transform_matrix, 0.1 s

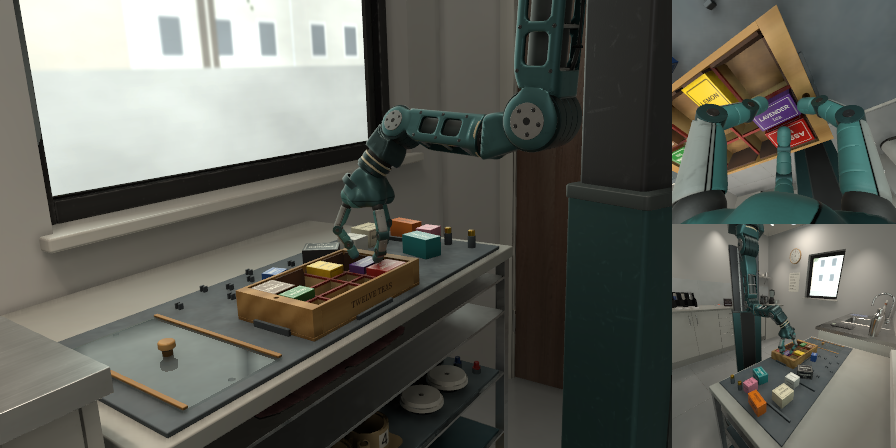R 381 144 74, 1 0 -100, -55 -83 0, 40, tips 0 -30 152, 23 14 151, -24 14 152. Base. Camera -572 655 381, 88 -41 -22, -43 -90 -6
matrix: 0.832 -0.555 0.006 0.381 -0.555 -0.832 0.000 0.144 0.005 -0.004 -1.000 0.074; gripper: 0.040; thumb: 0.000 -0.030 0.152; index: 0.023 0.014 0.151; middle: -0.024 0.014 0.152
base: 0.000 0.000 0.000

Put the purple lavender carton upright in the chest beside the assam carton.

matrix: 0.832 -0.555 0.006 0.381 -0.555 -0.832 0.001 0.143 0.004 -0.004 -1.000 0.076; gripper: 0.042; thumb: 0.000 -0.031 0.152; index: 0.024 0.014 0.152; middle: -0.026 0.015 0.152
